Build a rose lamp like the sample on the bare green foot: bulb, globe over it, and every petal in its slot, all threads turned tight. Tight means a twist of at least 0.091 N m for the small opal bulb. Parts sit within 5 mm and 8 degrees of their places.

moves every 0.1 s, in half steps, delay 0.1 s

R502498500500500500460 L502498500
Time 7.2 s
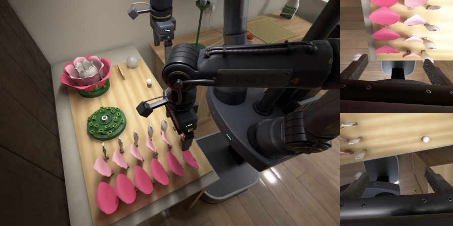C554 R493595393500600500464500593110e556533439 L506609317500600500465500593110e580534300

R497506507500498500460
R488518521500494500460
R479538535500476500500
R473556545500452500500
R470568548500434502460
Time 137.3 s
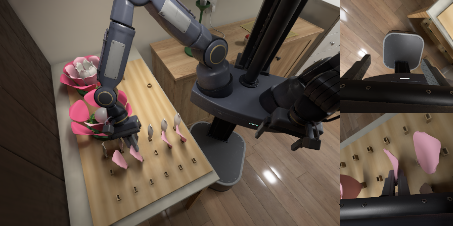C554 R469649319532584456405528483005e475540388 L585622315500600500408500539100e641514338

R502462502
R500448502
R492424508
R481402515
R459396529498498502500
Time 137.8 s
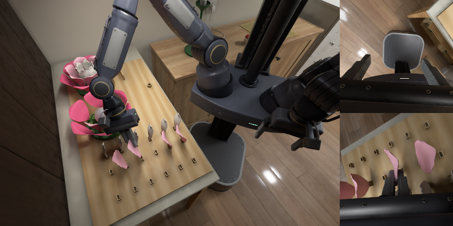C554 R468637319532584456405528484005e481533391 L585622315500600500408500539100e641514338

R438408542
R418426555
R405444562498500500500
R398458566498500502500
R394468568
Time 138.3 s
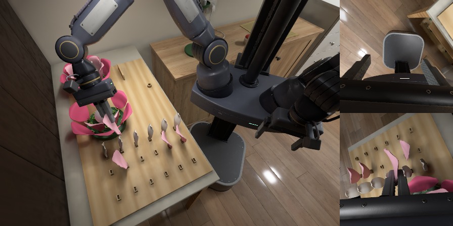C554 R450615331531584455405526483005e486528398 L585622315500600500408500539100e641514338

R394480568498502502500
R394490568
R398510568498500502500
R409534561
R439572540
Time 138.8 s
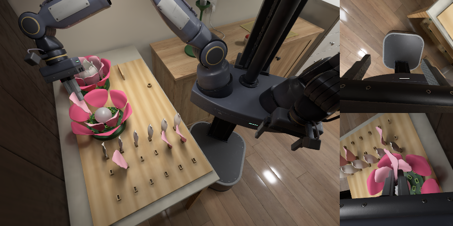C554 R421611349530584454405525483005e475539399 L585622316500600500408500539100e641514338

R475598516499500504500
R497596505
R502572502
R502546500
R502526500
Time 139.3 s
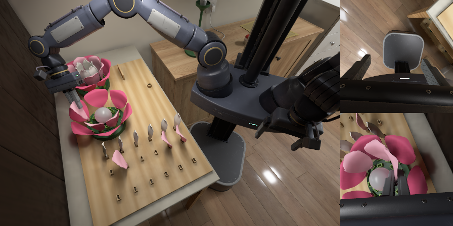C554 R412631354529584454404523482005e465552400 L585622315500600500408500539100e641514338

R504510501
hold
hold
R502498500
hold
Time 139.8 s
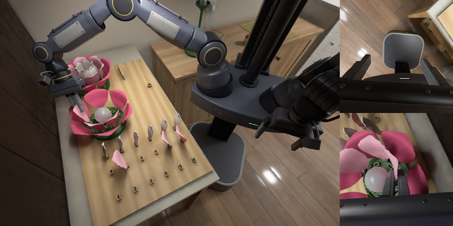C554 R412636354528584454404523482005e465554399 L585622316500600500408500539100e641514338

R500502502500502500500
R501506504498502500500
R501508504
R502508502
R502508500
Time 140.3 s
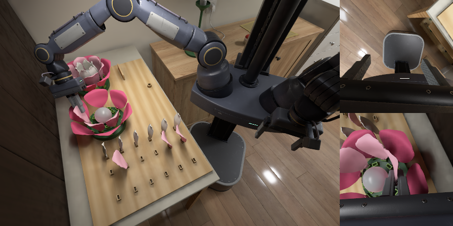C554 R412638354528584453404523483005e464554400 L585622316500600500408500539100e641514338

R502508502
R502504502
hold
hold
R502504502
R502508502
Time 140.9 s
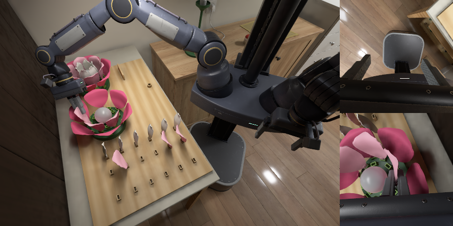C554 R412640354528584453404523483005e464556400 L585622316500600500408500539100e641514338

R502510502
R502506500500500500518
hold
hold
hold
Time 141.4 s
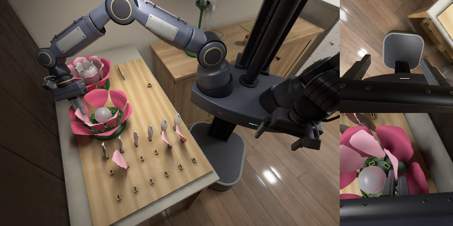C554 R412642354528584453404523483005e463557400 L585622316500600500408500539100e641514338

R502500502
hold
hold
hold
hold
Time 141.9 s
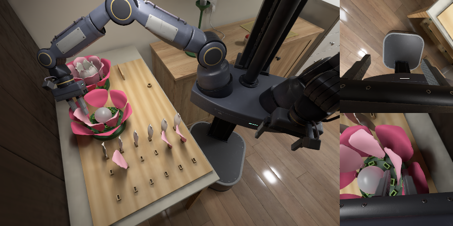C554 R412642354528584453404523483023e463557400 L585622316500600500408500539100e641514338

hold
R502494502
R498480509
R494464518
R493442522
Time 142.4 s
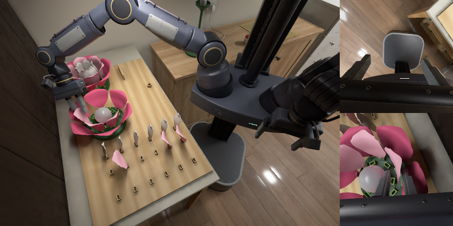C554 R411640355528584453404523483023e463556400 L585622315500600500408500539100e641514338

R500426516
R533434481500500498500
R568460438502500498500
R588478415502500498500
R586488415502500498500
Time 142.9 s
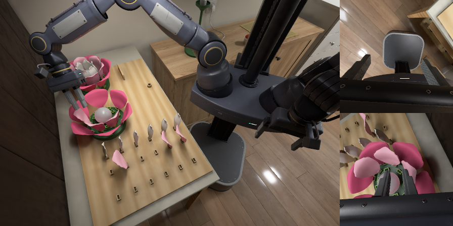C554 R417627352529584453404524483023e469546400 L585622316500600500408500539100e641514338

R588494415502500498500
R590498415503498497500
R588506415
R580518419502500498500
R565542434
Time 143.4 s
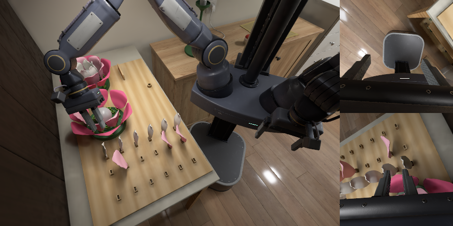C554 R442627327531584455405526483023e477537394 L585622315500600500408500539100e641514338

R545562455500500498500
R526558472
R517540482500500500500
R508518492
hold
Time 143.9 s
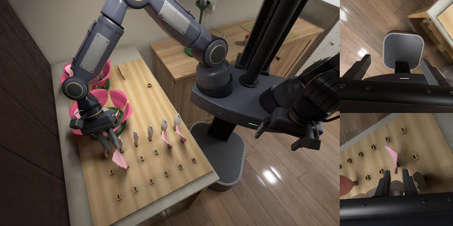C554 R451640317532584456405528483023e474541387 L585622315500600500408500539100e641514338

hold
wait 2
R507510496
R514524489
R519534484
R517536482
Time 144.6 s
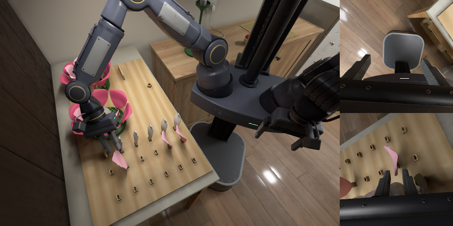C554 R452642316532584456405527484023e473542386 L585622316500600500408500539100e641514338

R515530484
R512520489500500500497
R505508497
hold
R502498502500500500497
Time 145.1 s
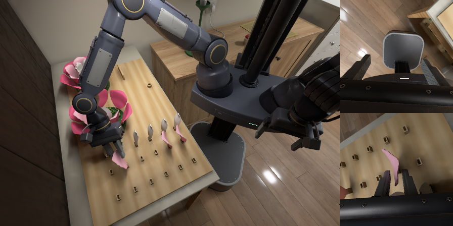C554 R455650312532584456405528483020e471546383 L585622315500600500408500539100e641514338

hold
R502498500500500500497
hold
R502498502500500500497
hold
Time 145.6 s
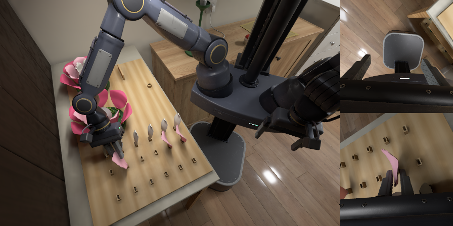C554 R455650312532584456405528484014e471547382 L585622315500600500408500539100e641514338

R502496502500500500497
hold
R502498500500500500497
hold
R502498502
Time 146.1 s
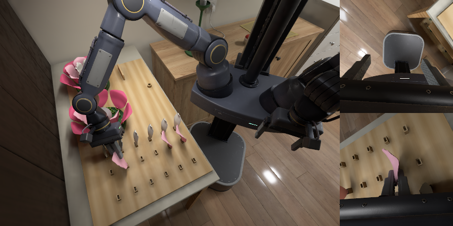C554 R455650312532584456405528484005e471546382 L585622315500600500408500539100e641514338

R502498502498500500507
hold
R502496502
R502486500
R500472500
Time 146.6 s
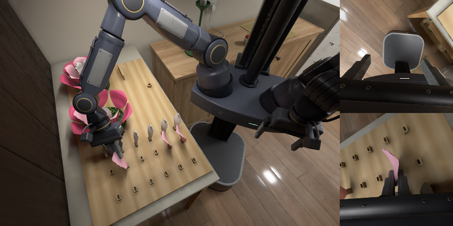C554 R455650312532584455405528484005e471546383 L585622315500600500408500539100e641514338

R502458502
R501446504500502502500
R496422511502508502500
R487400523504516501500
R470396550507528503500
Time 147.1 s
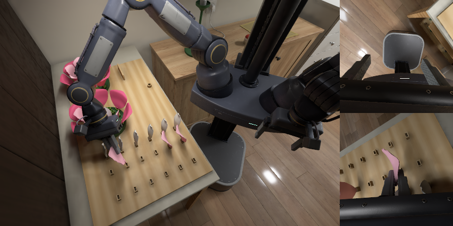C554 R454637313531584455405527486005e476539386 L585622315500600500408500539100e641514338

R457406573507538505500
R445428592505544505500
R437442604505548503500
R432460609503550503500
R431470614501550504500
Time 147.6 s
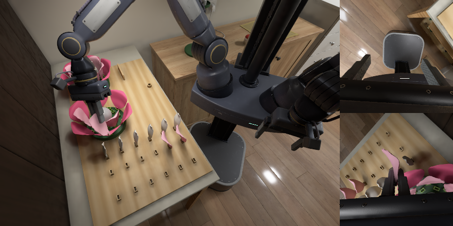C554 R442615332512587452405524521006e491525399 L585622316500600500408500539100e641514338

R431480616499548504500
R432488611499546504500
R432506611497548505500
R437528604493546506500
R456570571493538504500
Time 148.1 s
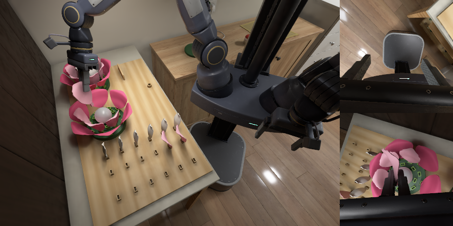C554 R425611359489587452420522557006e497521406 L585622315500600500408500539100e641514338

R481600533495526503500
R496594509498514502500
R503570503
R504546501500502500500
R504528499
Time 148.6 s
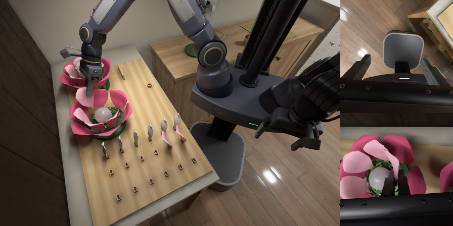C554 R416632372475584453437523574006e487528407 L585622315500600500408500539100e641514338

R502512500
hold
hold
R504496501
hold
R504500501
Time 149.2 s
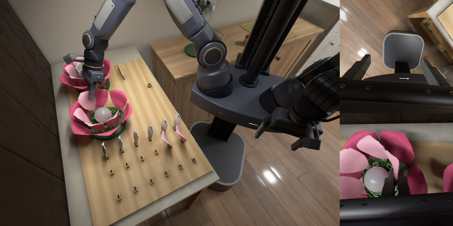C554 R416637372475584453437523574006e484530407 L585622316500600500408500539100e641514338

R504504501
R502508502
R502508500
R502508500
R502508502
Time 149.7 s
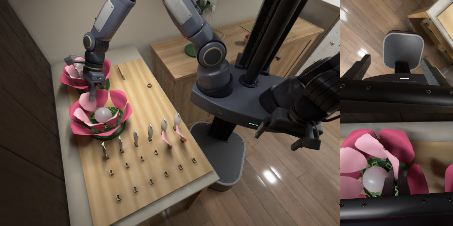C554 R416638372475584452437523574006e483531407 L585622316500600500408500539100e641514338

hold
hold
hold
R504504501
R504508501
R502510502
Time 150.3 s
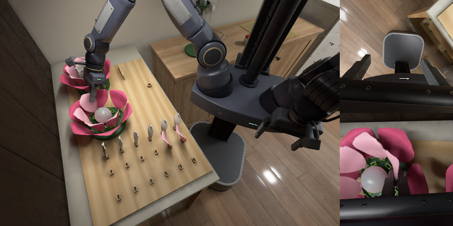C554 R416640372474584453437523574006e482532407 L585622316500600500408500539100e641514338

R502506502500500500517
R502502500
hold
hold
R502498502
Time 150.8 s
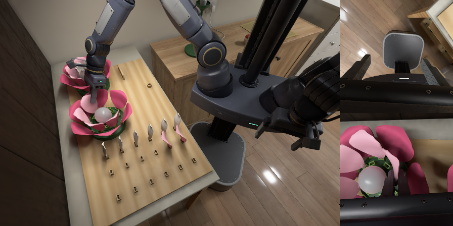C554 R416642372474584453437523575006e481533407 L585622316500600500408500539100e641514338

hold
hold
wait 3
R505494503
R508480510
R516464519
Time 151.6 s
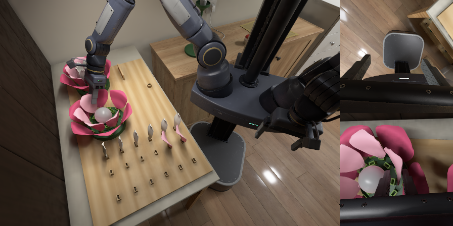C554 R417642372474584453437523575023e482532407 L585622315500600500408500539100e641514338

R536448517500498500500
R561446507502492500500
R592464482510478498500
R618488458517464494500
R630500447521452491500
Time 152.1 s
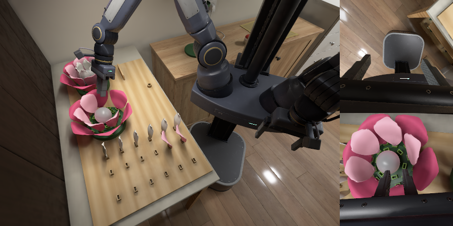C554 R432631372480587454430520568023e494523408 L585622316500600500408500539100e641514338

R630504449521444491500
R632504448518440490500
R633502446515440486500
R632502448513440485500
R628502451509440484500
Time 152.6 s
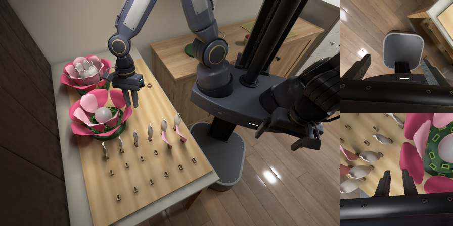C554 R467632357509594467406519528023e503518407 L585622315500600500408500539100e641514338

R630502449506442482500
R628502449502446483500
R620504451501458485500
R607510458500472490500
R568522473499488494500
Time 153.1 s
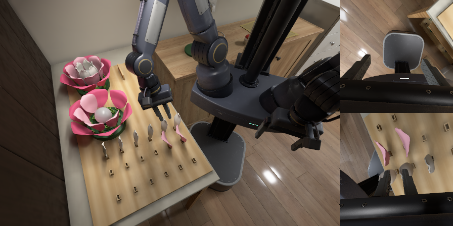C554 R500634344534592482406532485023e500519402 L585622315500600500408500539100e641514338

R534532486
R509524496
hold
hold
hold
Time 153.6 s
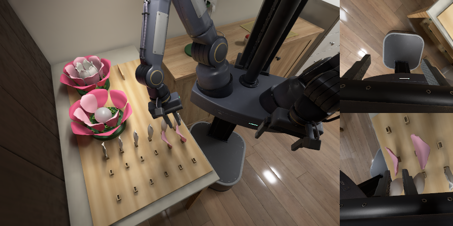C554 R506639341537591482408534481023e496522396 L585622315500600500408500539100e641514338

R502498502
hold
R504506499
R510518498
R516530497
R519540494
R517538494
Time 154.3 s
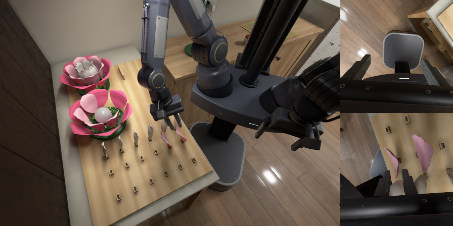C554 R508643340537591482408534482023e493524393 L585622315500600500408500539100e641514338

R514530497
R510516498500498502497
hold
hold
hold
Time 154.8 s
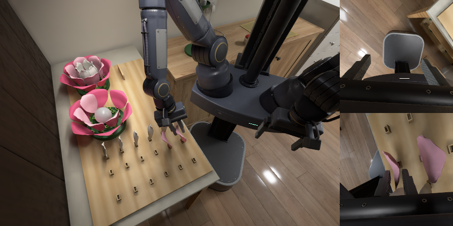C554 R511649339536592483408533481023e489527387 L585622315500600500408500539100e641514338

R500500502498500500497
hold
R500498502500502500497
hold
R502498502500500500497
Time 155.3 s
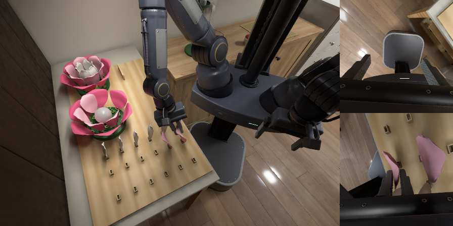C554 R511649339536592482407533481013e489527388 L585622315500600500408500539100e641514338

hold
R502500502500500500497
hold
hold
hold
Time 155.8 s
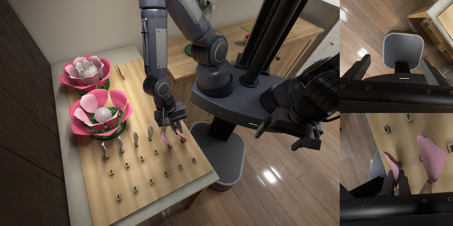C554 R511649339536591482408533481007e489527388 L585622315500600500408500539100e641514338

R500500500500500500497
hold
R502492502
R502480502
R500468502500500500507
